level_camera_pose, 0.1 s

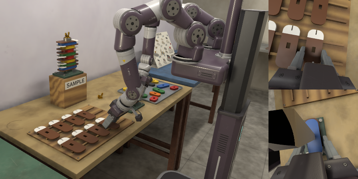R 37 511 1236, -26 87 -42, -85 1 53, 57. L -75 539 980, -45 84 29, 54 0 84, 49. Base. Camera 1347, 2 35 94, 100 -7 0
R509628559474587458415501553057 L481635495455584529554500584049 B500500500

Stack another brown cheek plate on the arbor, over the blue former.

R511624561474587458415501553057 L481630495455585528553500585039
